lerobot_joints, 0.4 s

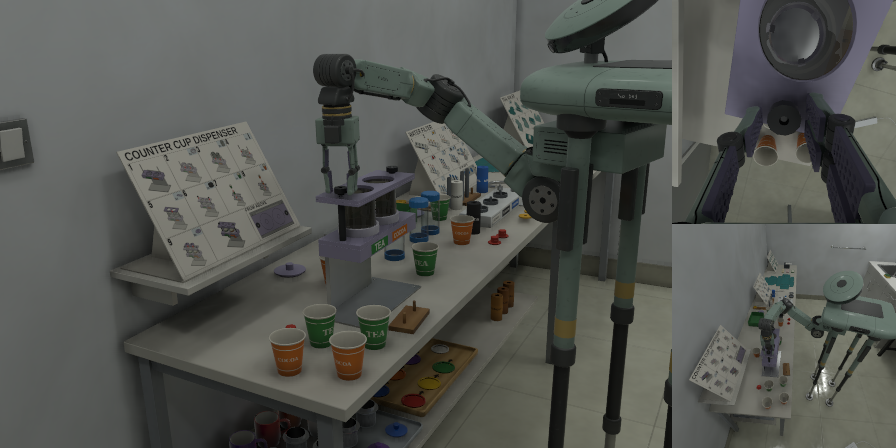R joints -5 125 -79 83 -55 103 155, 508 409 329, -1 0 -100, -86 -51 1, 39. Torso joints 607. Base. Camera -552 1386 682, 71 -64 -29, -68 -73 -4
{"j1.pos": -5.1, "j2.pos": 124.9, "j3.pos": -79.4, "j4.pos": 83.0, "j5.pos": -55.2, "j6.pos": 102.6, "j7.pos": 155.0, "grip.pos": 33, "t1.pos": 606.9, "forward.pos": 0.0, "left.pos": 0.0, "turn_left.pos": 0.0}

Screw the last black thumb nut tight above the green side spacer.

{"j1.pos": -7.3, "j2.pos": 117.1, "j3.pos": -71.4, "j4.pos": 83.4, "j5.pos": -63.4, "j6.pos": 109.7, "j7.pos": 120.5, "grip.pos": 33, "t1.pos": 606.5, "forward.pos": 0.0, "left.pos": 0.1, "turn_left.pos": 0.0}
